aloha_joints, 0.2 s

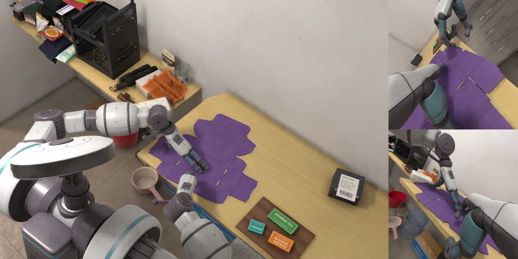R joints 34 50 -61 136 -4 -67 62, 493 -75 926, 31 9 -95, 91 27 32, 35, tips 23 20 140, 23 96 141, 8 54 93. L joints 60 40 -64 99 77 -58 -53, 645 59 892, 25 0 -97, 8 100 2, 119, tips 17 45 130, 38 -177 120, 5 -189 127. Torso joints 550. Base. Camera -294 -599 2486, 53 34 -77, 57 -82 3
[1.041, 0.703, -1.112, 1.732, 1.348, -1.006, -0.929, 1.00, 0.017, 0.045, 0.130, 0.038, -0.177, 0.120, 0.005, -0.189, 0.127, 0.594, 0.871, -1.059, 2.380, -0.065, -1.173, 1.082, 0.29, 0.023, 0.020, 0.140, 0.023, 0.096, 0.141, 0.008, 0.054, 0.093, 0.550, 0.000, 0.000, 0.000]

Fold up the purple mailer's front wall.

[1.026, 0.715, -1.118, 1.752, 1.346, -0.989, -0.932, 1.00, 0.022, 0.045, 0.130, 0.037, -0.176, 0.119, 0.008, -0.191, 0.124, 0.598, 0.870, -1.057, 2.381, -0.063, -1.176, 1.080, 0.29, 0.023, 0.020, 0.140, 0.023, 0.096, 0.141, 0.008, 0.054, 0.092, 0.549, 0.000, 0.000, 0.000]
